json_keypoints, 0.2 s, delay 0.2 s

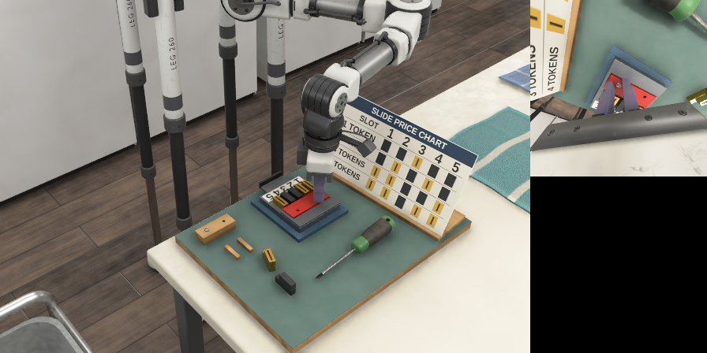R 684 -105 62, -1 1 -100, 77 -63 -1, 16. Camera 1483 -721 915, -66 41 -63, 52 85 0
{"arm": {"points": [685.1, -106.2, 181.7, 670.4, -93.6, 61.9, 698.0, -116.1, 61.5]}}

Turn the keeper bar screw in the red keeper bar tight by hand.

{"arm": {"points": [685.4, -105.2, 181.1, 674.8, -103.2, 61.1, 694.6, -106.1, 61.0]}}
